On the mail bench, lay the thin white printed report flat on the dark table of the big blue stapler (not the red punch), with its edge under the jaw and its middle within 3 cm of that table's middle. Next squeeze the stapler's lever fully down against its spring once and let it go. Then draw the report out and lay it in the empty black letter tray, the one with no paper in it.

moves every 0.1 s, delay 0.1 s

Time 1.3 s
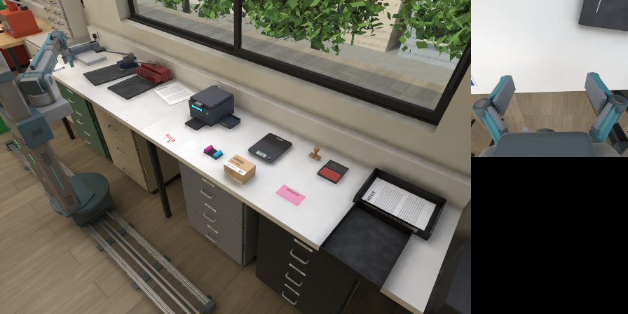C541 R172750819500600500576500435096e177695794

hold
R510491494
R526477486500501500500
R541463477
R549457473
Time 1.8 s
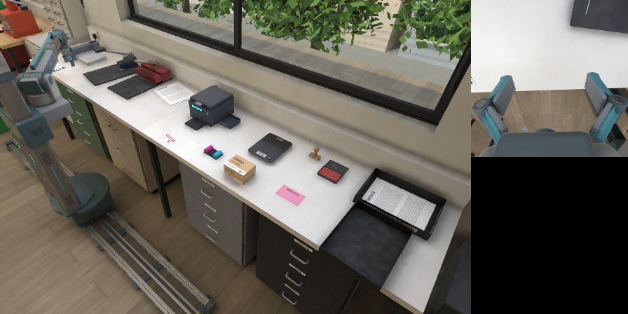C541 R179743815500600500575500434096e183690790

R551456472500501500500
R551456473
R551457473500502500500
R552459473
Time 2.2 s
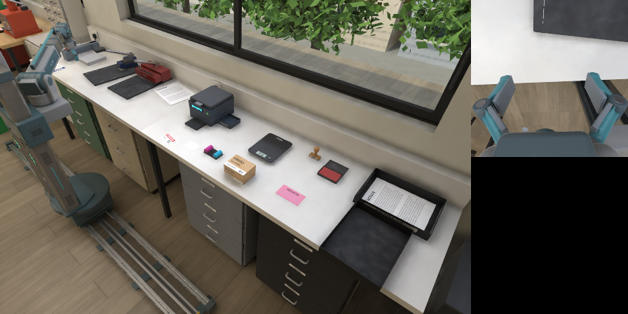C541 R196728806499600500575501433096e197677781

R553463473499502499500
R555466473499502499500
R557469474
R559472474
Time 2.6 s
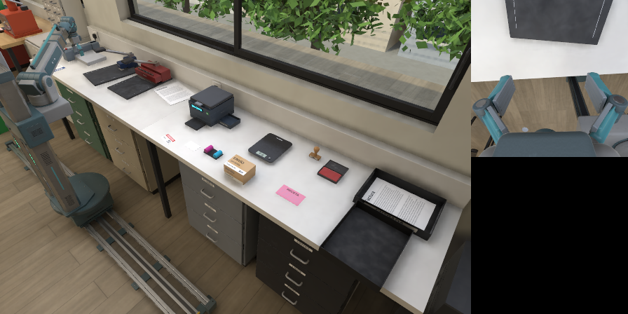C541 R215716797500600500573500432096e212668773

R561475474500502499500
R562479475
R563482475500502499500
R565485475
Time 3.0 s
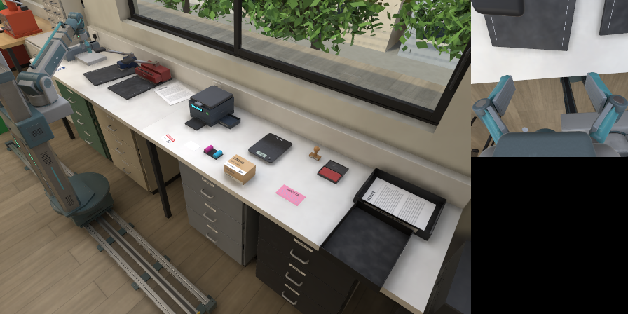C541 R235708788500600501572501430096e229661766

R566487475499502500500
R567488476
R568489476499502499500
R568491477500502499500
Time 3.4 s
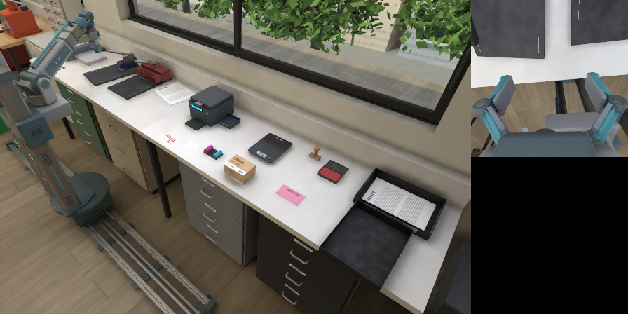C541 R258704780499600500571501429096e248657760

R568493477500502499500
R568494478500502499500
R569495478
R569496478499502499500
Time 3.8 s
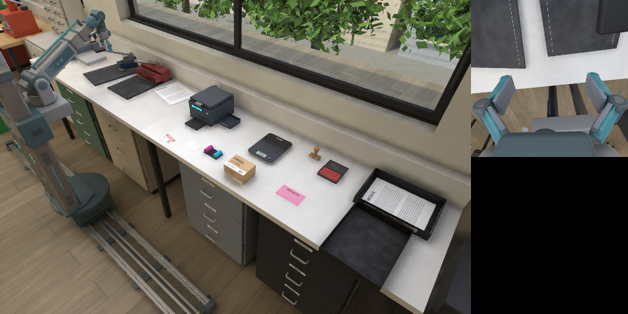C541 R281702773500600500569501428096e268655754

R569497479
R569498480500502499500
R569500480500502499500
R570501480
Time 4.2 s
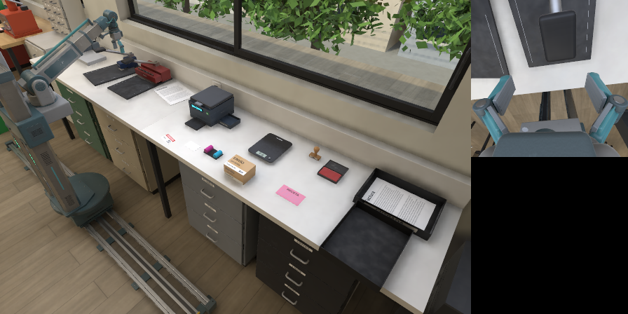C541 R305701766500600500567500426096e288654749

R570502480500502500500
R569503481
R567506482
R565510483499501499500
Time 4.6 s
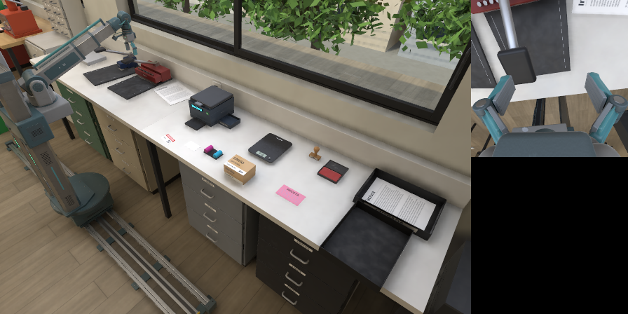C541 R328702759499600501566501425096e310654745

R562516484499502499500
R559520485
R556527486500502499500
R553532488
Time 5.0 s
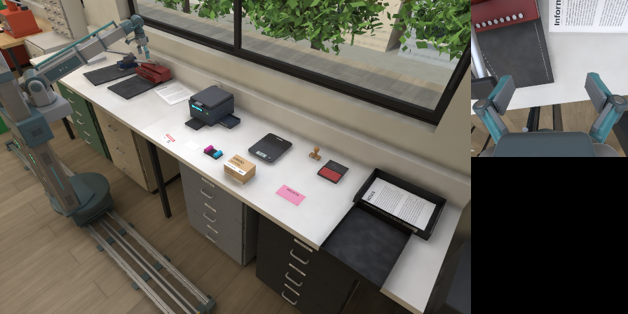C541 R349708754500600500565500424096e329659742

R549539490
R546545492500501500500
R542551493500502500500
R540556494
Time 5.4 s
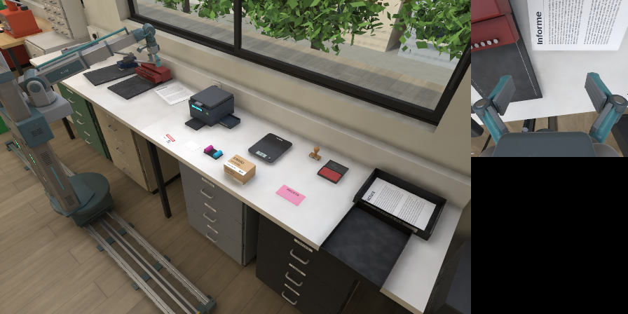C541 R365723751499600500564500423096e344671740

R538559495
R537561496500501499500
R535560496
R533558496500502499500
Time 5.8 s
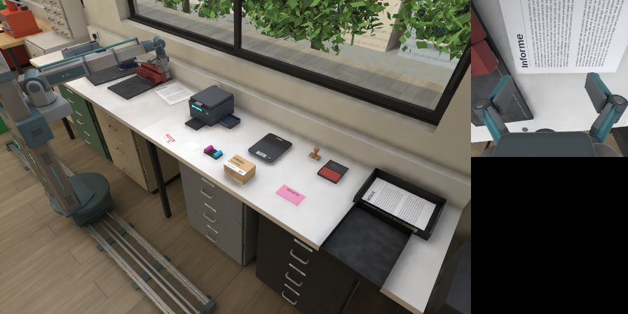C541 R378743750500600500562500422096e355689739

R529553497
R524548497
R518542498
R514537498
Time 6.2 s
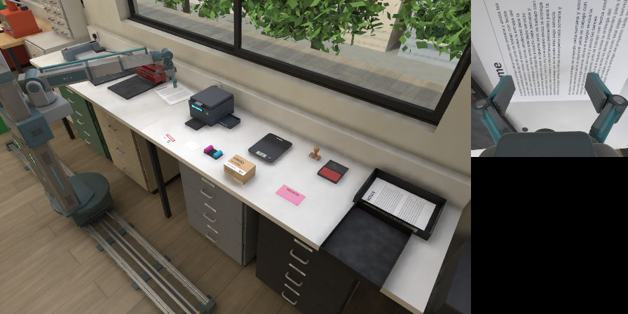C541 R387760749500600500561500421096e364704738

R509527499
R505516499
hold
hold
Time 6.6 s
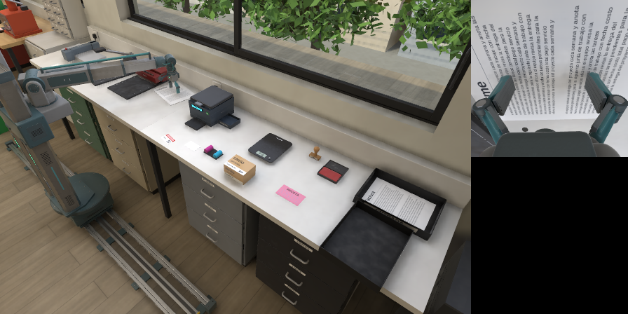C541 R389767748500600500561500421096e366710738

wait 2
R500501500
R500504500
R500506500
R500507500
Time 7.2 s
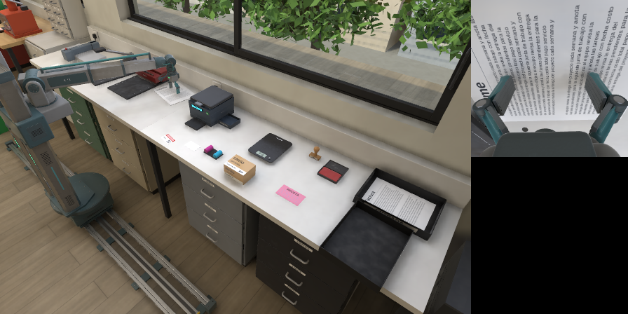C541 R389768748500600500561500421096e366711738

R500507500
R500508500
R500508500
R500508500
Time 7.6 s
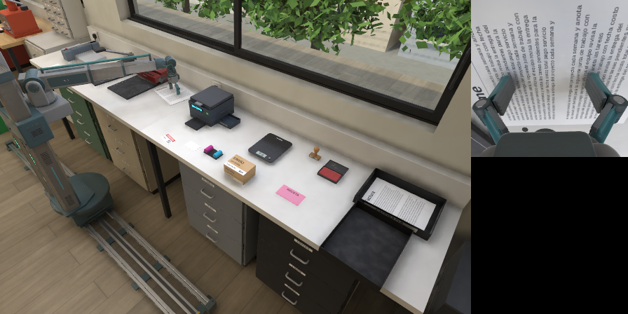C541 R389771748500600500561500421096e366713738

R500507500
R500500500
hold
hold
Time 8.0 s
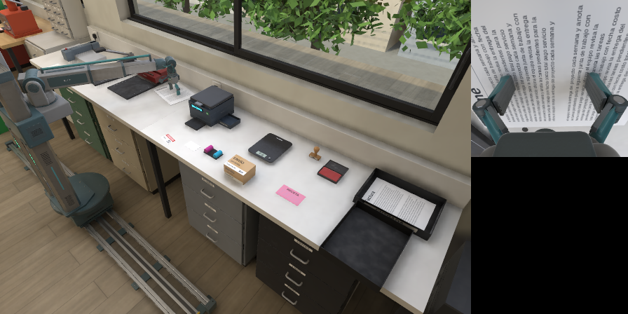C541 R389771748500600500561500421096e366713738

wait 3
R500502500
R499504499500501500500
R496504491500504500500
R491504481500509500500
R486504468500515500500
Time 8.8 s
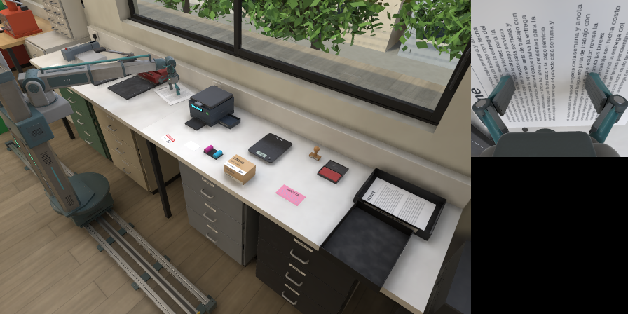C541 R388771746500600500558500419096e365713736

R482504461500519500500
R480504456500521500500
R479504454500522500500
R479504453500522500500
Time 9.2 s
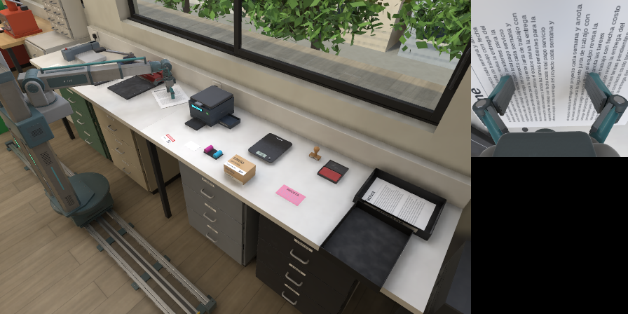C541 R382771733500600500539500408096e358713724

R479504452500523501500
R479504452500523501500
R479504452500522500500
R479504452499522500500
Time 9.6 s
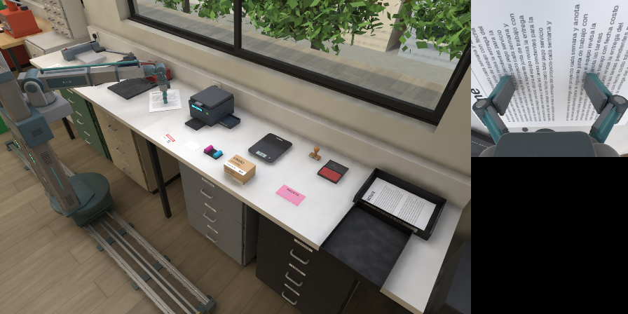C541 R375771717500600501514501401096e351713710

R479504452499523500500
R480504453499523500500
R480504453499523500500
R479504452499522500500
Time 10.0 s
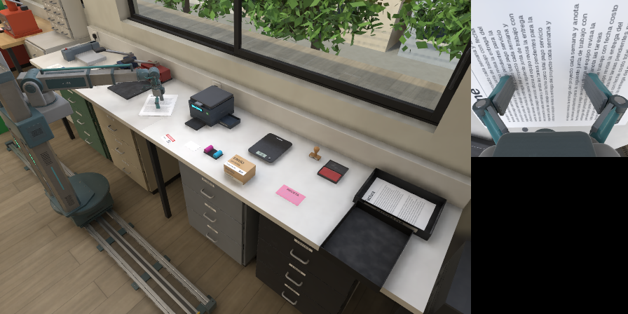C541 R368771702500600501489501401096e344713696

R479504452499522500500
R479504452499523500500
R479503453499523500500
R479503453499523501500
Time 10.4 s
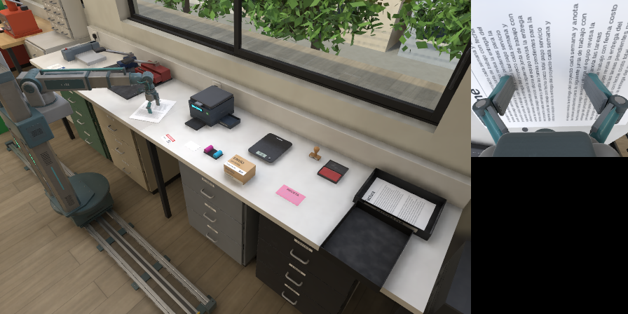C541 R361771686500600501464501407096e336713682

R479503453499522501500
R479503452499522501500
R479504453499522500500
R482503458499520500500
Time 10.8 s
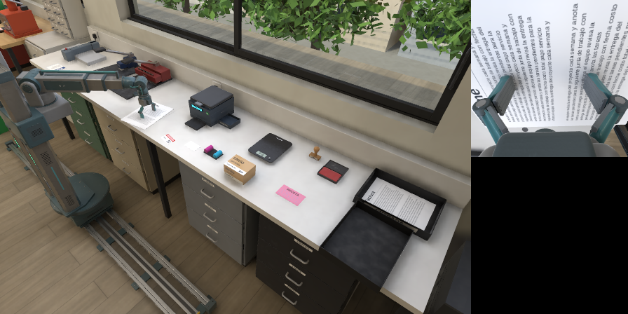C541 R354771671500600501442501419096e329713669

R485503466499517501500
R491503477499511501500
R495503488
hold
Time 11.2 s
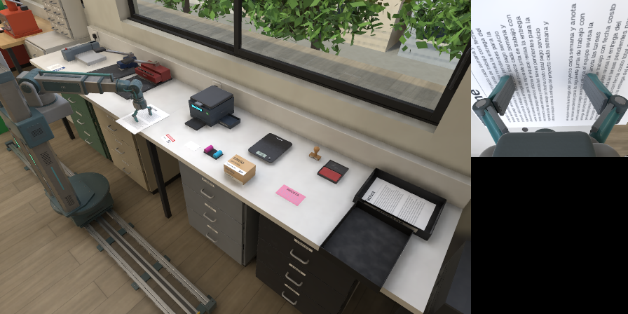C541 R351771662501600501431501428096e325713662

hold
hold
R499493498504501497500
R497485496509500492491
R491482490514500487493
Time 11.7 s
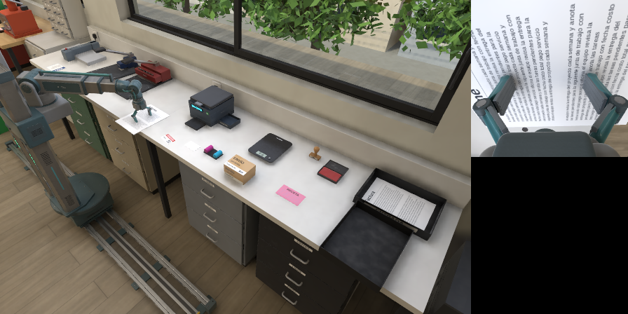C541 R351769661504600505430506429096e323712659

R485485483516499485486
R480492478518499484500
R478495476518499484485
R477496475518499484500
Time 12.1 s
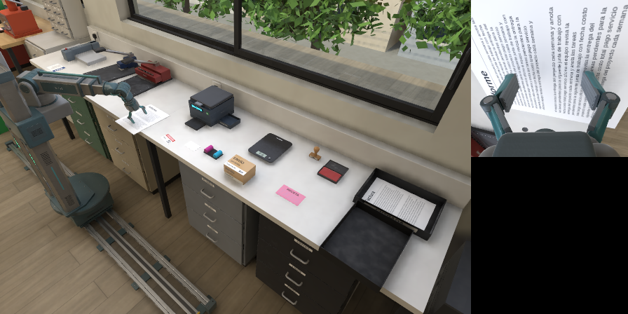C541 R345765655521595525435532432078e308711645

R477496475518499484491
R477496475518499484500
R477496475518499483491
R477496475518499483500
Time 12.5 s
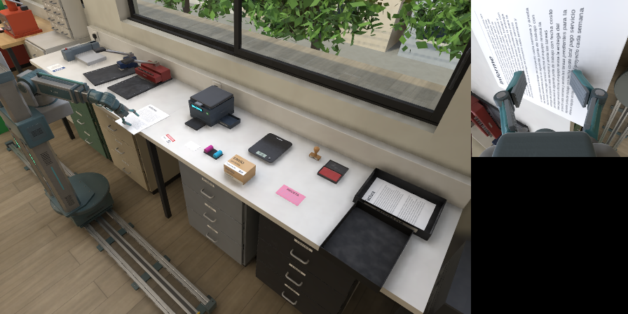C541 R337764646537582544444558441063e292715630

R477496474518499483491
R477496474518499484500
R476495474518498484491
R477495475518498484500
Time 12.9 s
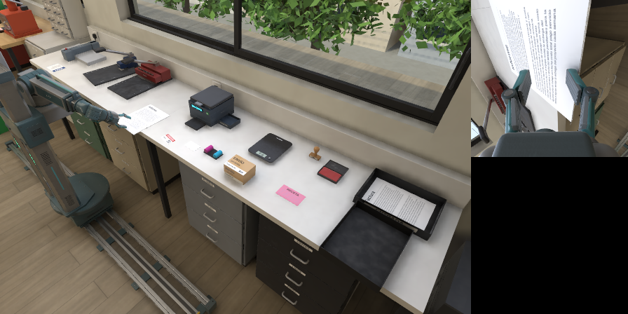C541 R329762638551562560458579455050e279723616

R477496476519498484492
R480499479519499484500
R484504483518499484500
R490511489518499484500
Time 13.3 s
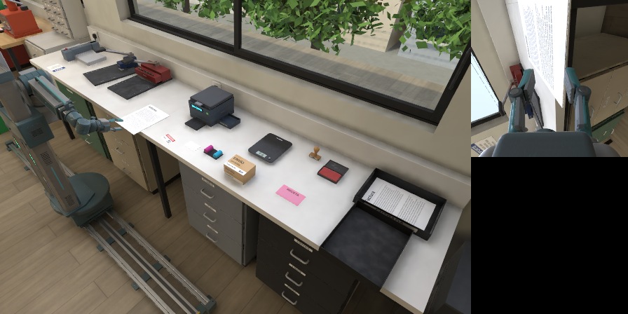C541 R322762630559536572475593474043e270734605

R496518495518499484500
R500525501518498484500
R503527504517498485500
R503520504512499490500
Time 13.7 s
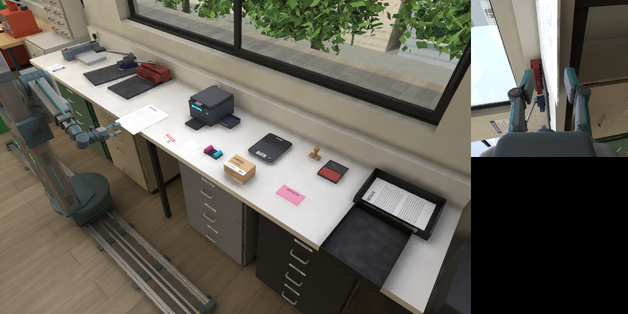C541 R321769629562508578494600494043e269753600

R502511502
hold
R500501500500500500500
R500500500
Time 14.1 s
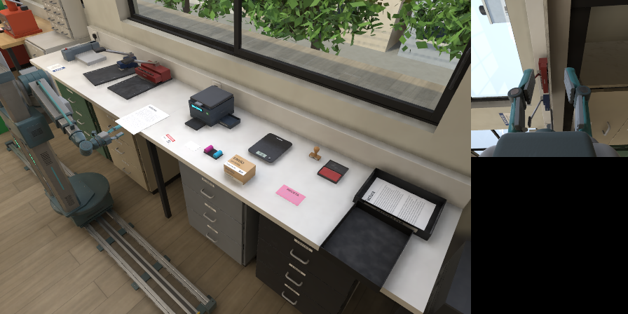C541 R322771630562501578499600500043e270759600

hold
R502500504500500500492
R507500510
R512500516500500500484
R514500519
R515500519500500500488
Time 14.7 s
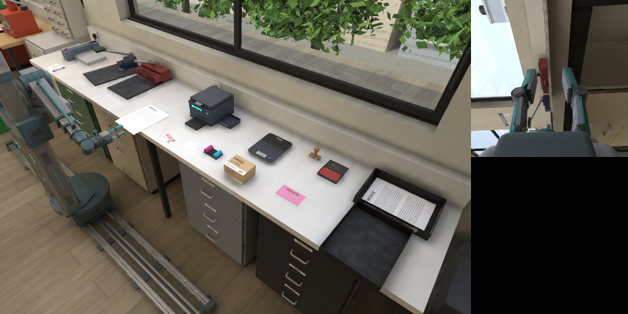C541 R324771633562501578498600500027e273759604

R514500519
R512500516
hold
R503500504
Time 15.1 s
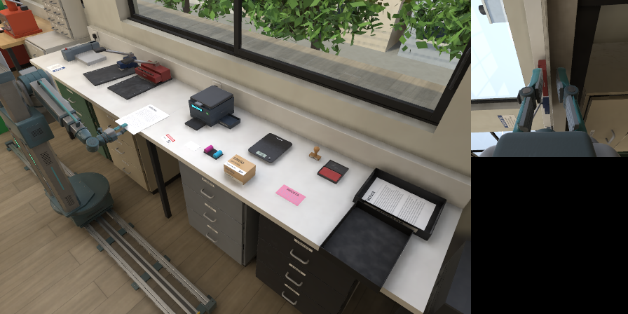C541 R329771640562501578498600500019e276759608

hold
R500500500500500500481
hold
R500500500
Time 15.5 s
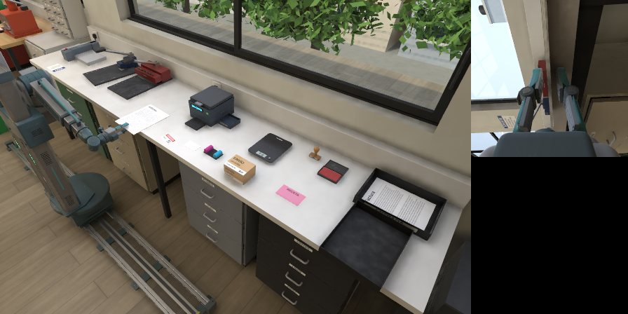C541 R329771640562501578499600500016e276759608

hold
hold
hold
hold
